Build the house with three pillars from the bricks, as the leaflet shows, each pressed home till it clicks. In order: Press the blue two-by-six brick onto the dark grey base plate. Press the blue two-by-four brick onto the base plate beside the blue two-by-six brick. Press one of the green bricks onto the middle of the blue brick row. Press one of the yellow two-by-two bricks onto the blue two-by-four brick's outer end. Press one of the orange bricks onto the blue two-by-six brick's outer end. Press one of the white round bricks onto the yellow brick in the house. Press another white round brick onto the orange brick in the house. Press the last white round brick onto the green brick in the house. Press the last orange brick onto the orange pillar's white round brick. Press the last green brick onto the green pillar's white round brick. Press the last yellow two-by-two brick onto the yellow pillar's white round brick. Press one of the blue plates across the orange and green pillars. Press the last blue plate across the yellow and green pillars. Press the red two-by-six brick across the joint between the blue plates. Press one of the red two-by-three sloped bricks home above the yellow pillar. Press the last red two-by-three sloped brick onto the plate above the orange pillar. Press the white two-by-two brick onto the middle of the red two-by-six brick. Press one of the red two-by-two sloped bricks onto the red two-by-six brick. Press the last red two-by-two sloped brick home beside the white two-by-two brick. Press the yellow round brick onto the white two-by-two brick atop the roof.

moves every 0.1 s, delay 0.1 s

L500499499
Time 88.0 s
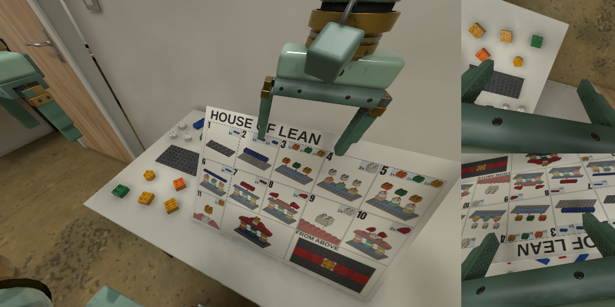C545 R524544300500600499405500532110e586500266 L410548314499600500405499532110e380488248

R500497499 L500497499
R500490498e498488494 L500491498e498493499
R499481497501500500500e496477490 L499483498501500500500e498482497
R499474497e494472488 L499475497e502472496
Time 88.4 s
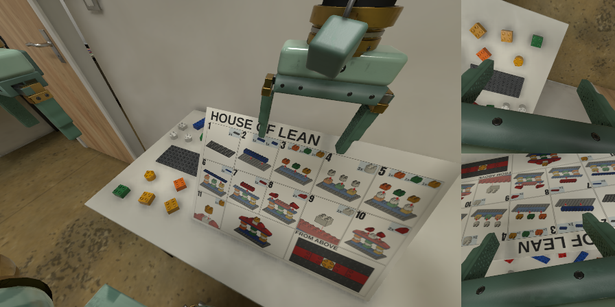C545 R524544301500600499405500532110e586501265 L410547314499600500405499532110e380489248

R500472498e493472489 L499471497e502473497
R501476500500500500500e494475491 L500475500e502475498
R500479500e495477492 L500479501e503474499
R500481499e495479493 L500481500e503474499
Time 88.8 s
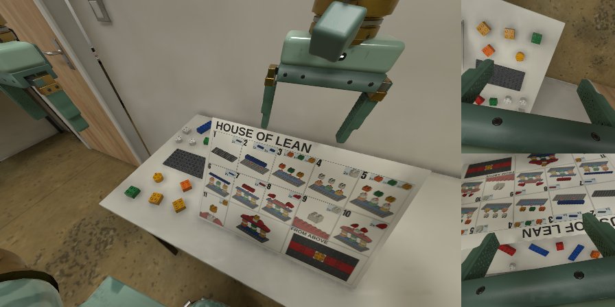C545 R526542306500600500405500532110e585498266 L411546319499600501405499532110e382487252

R500479500e495478493 L500479499e501475499
R500479500e494477493 L500479499e500476500
R500480500e494478493 L500479500e501476501
R501481501e495479494 L500481501e501477502
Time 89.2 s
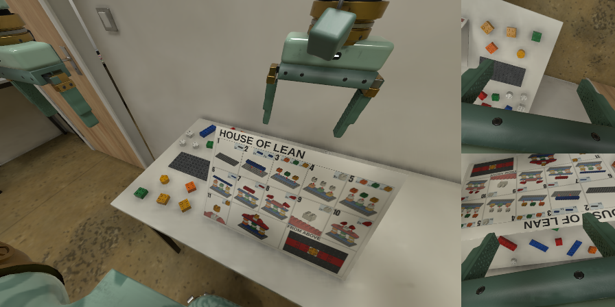C545 R527543310500600500405500532110e585498267 L413547323499600500405499532110e385486256

R501487501e496482496 L501486501e499479504
R501495501499500500500 L501494501499500500500e499488504
Le500496503
R500501501500500500500
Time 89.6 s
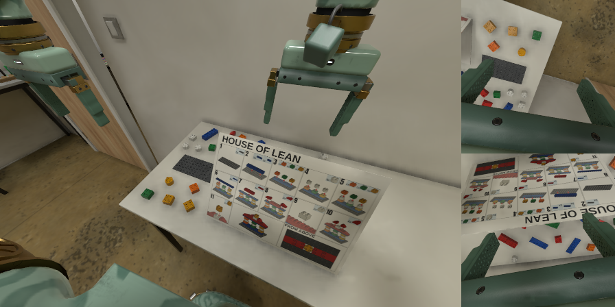C545 R529546314500600499405500532110e584498269 L414549327499600500405499532110e386484261

R500498500 L500499500
hold
hold
L499500499
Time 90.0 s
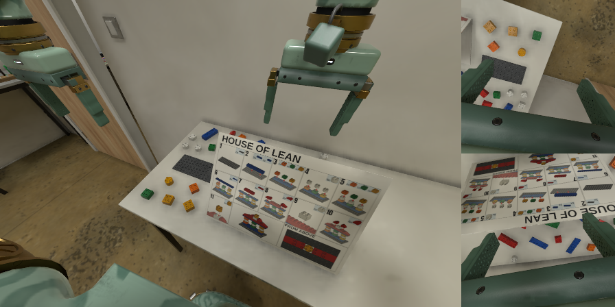C545 R529546314500600499405500532110e584498269 L414549327499600500405499532110e386485261

L495502499500498498500
L490506497500497496500e487512495
L485511496500495495500e479520494
L484518495500494494500e475527494
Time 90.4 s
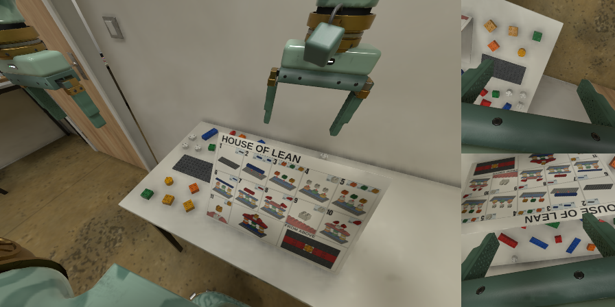C545 R529546314500600499405500532110e584498269 L411551326503600500404503529110e383487260

L485525494499495492500e472534495
L489531494497496491500e472541498
L495537496496497491500e473547503
L505541498496499491500e476553510
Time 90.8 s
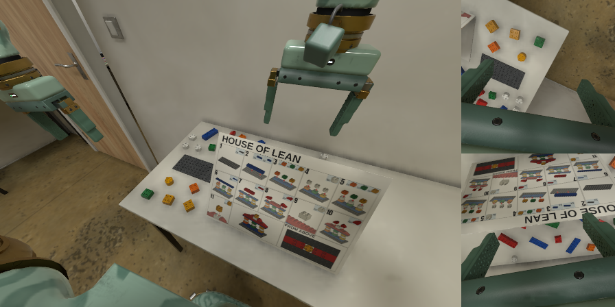C545 R529546314500600499405500532110e584498269 L405565324517598497404518520110e369507259

L516543500496502491500e480558517
L527543503496506492500e488557527
L537540505497509494500e496554534
L546535506498512497500e504547541
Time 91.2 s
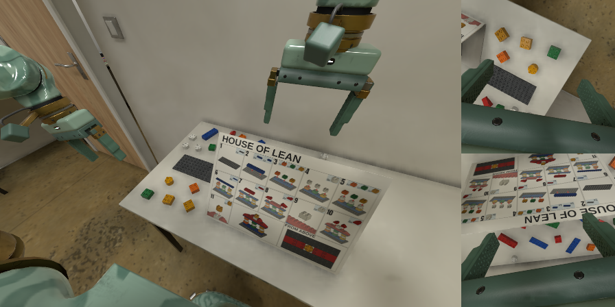C545 R529546314500600499405500532110e584498269 L413582325528595490408530524110e363525265

L551528507500515500500e513538547
L552521507502516502500e519529549
L550514507504516505500e523518548
L546508507506516507500e527507546
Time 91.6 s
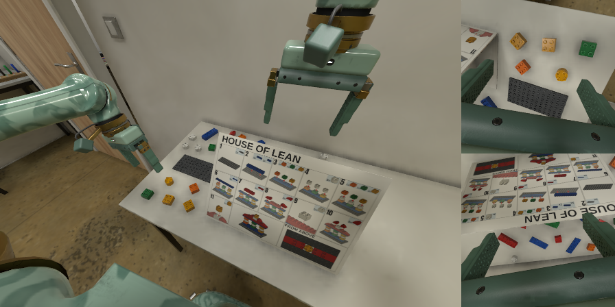C545 R529546314500600499405500532110e584498269 L435595328525596484415530543110e368543284

L541504507508516508500e529500542
L535501507509514509500e530494537
L526498506509512509500e526490529
L520496505508510508500e521488522
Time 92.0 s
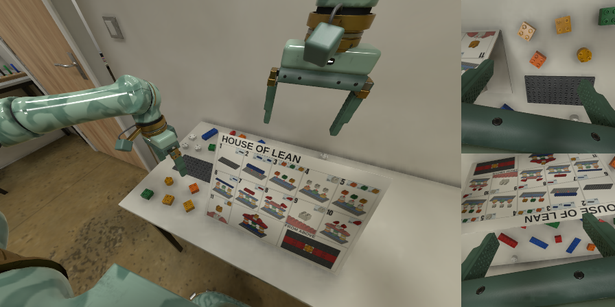C545 R529546314500600499405500532110e584498268 L451596331509599491424513564110e380543303

L515496505507508506500e517489516
L509497504505505504500e512492510
L505498502503503502500e506495505
L502499500502501501500
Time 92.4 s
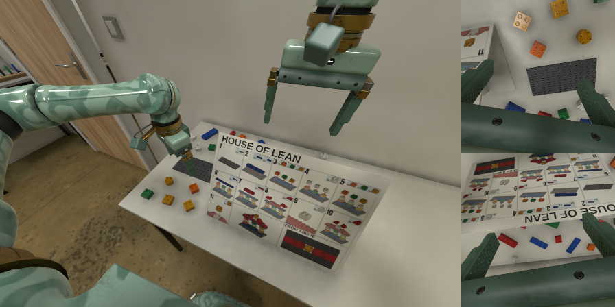C545 R529546314500600499405500532110e584498268 L457595333501600499431501572110e388539310

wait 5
L500499499
hold
hold
hold
R508504500500500500460 L500490501500500500460
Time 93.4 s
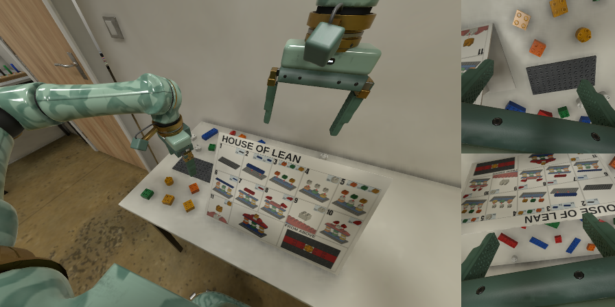C545 R529545314500600499405500532110e584498269 L457595333500600500431500572110e389538311

R518509500500501500460 L500483505500500500460
R528515501501503500460 L500489517500500500460
R535519502502504499482 L501502530500500500483
R540522502502505499500 L503518538
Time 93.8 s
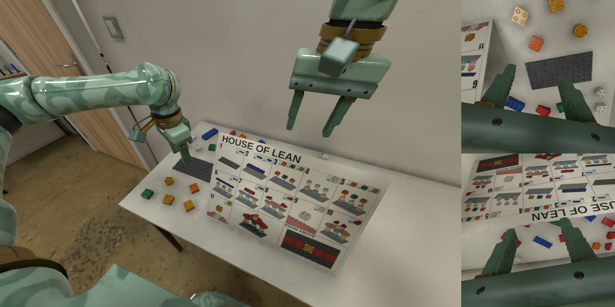C545 R535549314500600500406500533053e589500267 L457590337500600500431500572057e390537312

R545524502502507499500 L507529540
R547525501502508499500 L515534537
R547524500502508499500 L523533534
R547525499502508498500 L530531531
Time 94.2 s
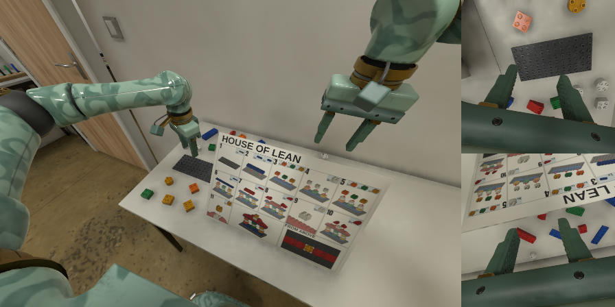C545 R554559315501600503409500542052e602507261 L460601353500600499431501572053e398542317

R547525499503508498500 L535529528
R546525498503508498500 L538528525501500500500
R547525496503509498500 L540527523
R547525495502509498500 L537526519
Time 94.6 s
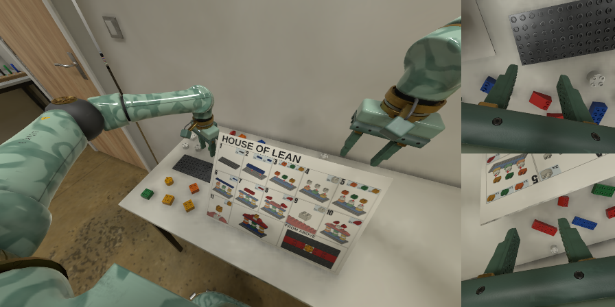C545 R576572315504600507416500554052e615515250 L476616367499600499431501572053e421551326

R546525494502509498500 L530525516
R546525493503509497500 L520523511
R545525492503510497500 L512518506
R545525490502510497500 L506510503
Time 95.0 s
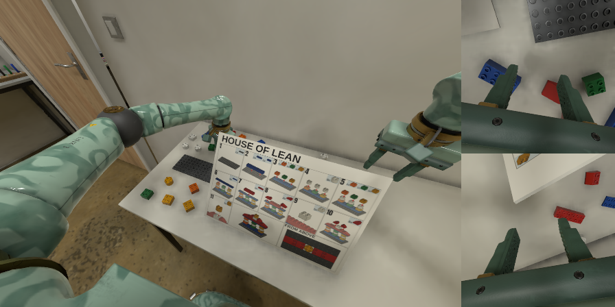C545 R596583313508599510424500565052e622523241 L487626373499600499431500572053e434557327

R545525488502509497500
R545525485503508497500 L500500500
R544525483503509498500
R543525482502509498500
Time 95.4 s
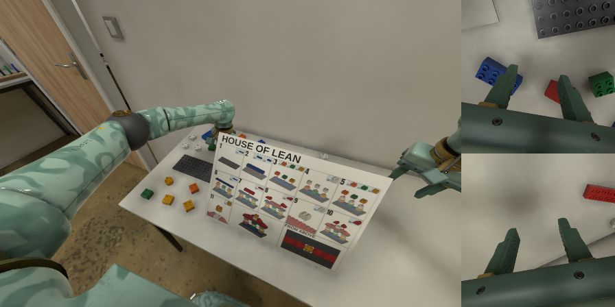C545 R613593309513599511433500574052e626528234 L488628373500600500431500572053e435558327

R543525481501508497500
R542526480501507497500
R541527480502507497500
R537526483502506498500
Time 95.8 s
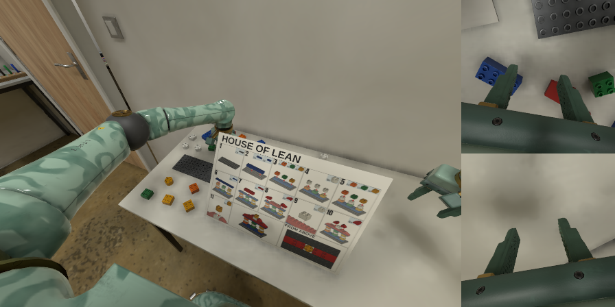C545 R634606300517598512443500582052e630536223 L488628373500600500431500572053e435558327

R530523486501505498500
R521520490501504498500
R512516493
R506510496
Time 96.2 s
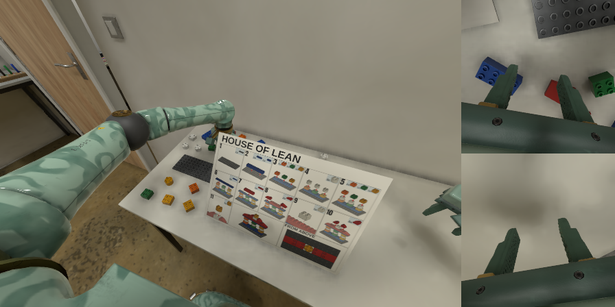C545 R645615295520597512449500586052e630539220 L488628373500600500431500572053e435558327

R502503499500501500500
hold
hold
hold
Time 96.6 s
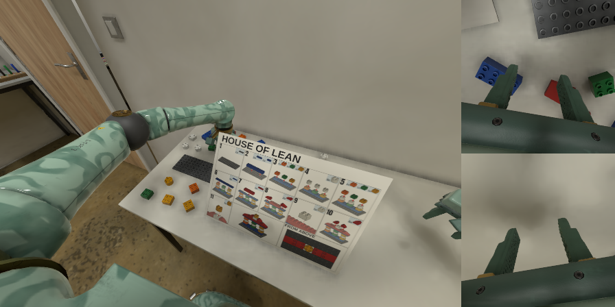C545 R647618295521597512450500587052e631540220 L488628373500600500431500572053e435558327

hold
R499499500
hold
R499498499
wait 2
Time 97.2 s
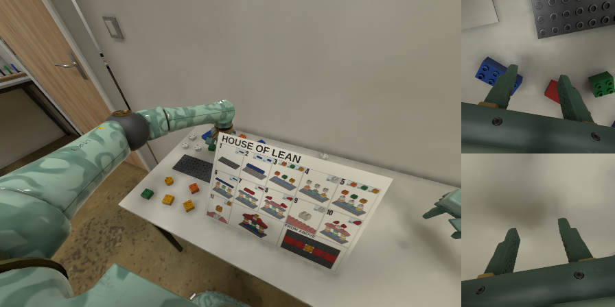C545 R647617295521597512450500587052e631540220 L488628373500600500431500572053e435558327

R500500500
hold
B502501501
B505502502
B508503502
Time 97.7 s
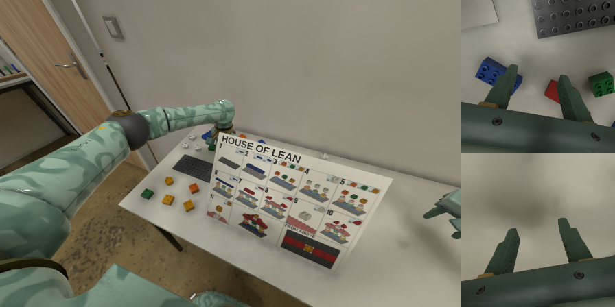C545 R647617295521597512450500587052e630540220 L488628373500600500431500572053e435558327

B510505503
B513506504
B515506504
B517507505
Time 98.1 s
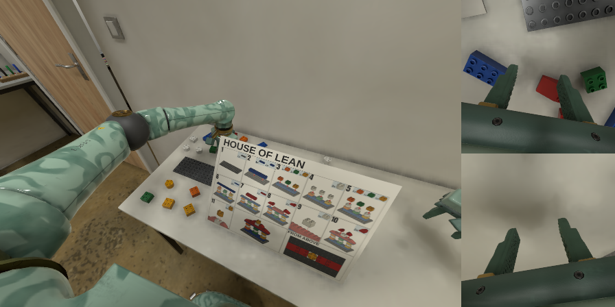C545 R647617295521597512450500587052e631540221 L488628373500600500431500572053e435558328

B518508506
B520509506
B521510506
B523510507
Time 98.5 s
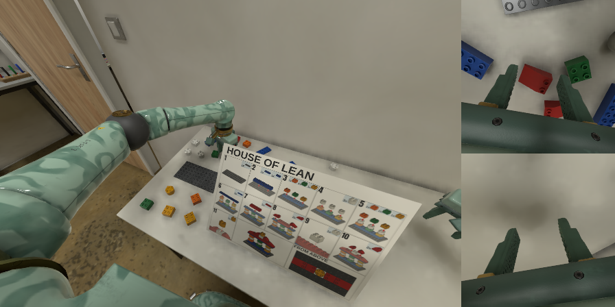C545 R647617295521597512450500587052e631540220 L488628373500600500431500572053e435558327

B524510507
B524510507
B524511507
B524511507
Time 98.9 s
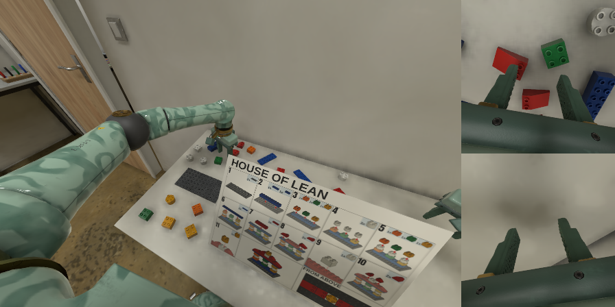C545 R647617295521597512450500587052e630540220 L488628373500600500431500572053e435558327

B523510507
B522510507
B522510506
B520509506
